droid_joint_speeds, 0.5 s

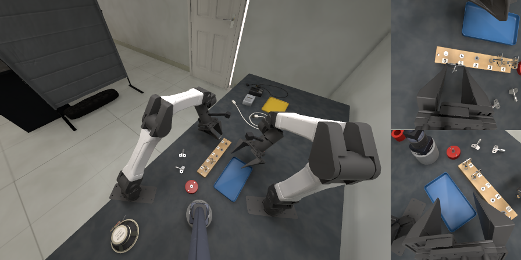R joints 4 -1 126 76 51 55, 210 -153 116, -32 61 -72, 86 51 5, 75. L joints 36 46 60 74 57 92, 355 -78 88, -32 -43 -84, -82 57 2, 37. Camera -83 7 641, 64 6 -76, 9 -100 0

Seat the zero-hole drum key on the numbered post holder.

[0.00, 0.00, 0.00, 0.00, 0.00, 0.00, 0.00, -0.01, 0.25, -0.09, -0.19, -0.65, 0.07, 0.64]
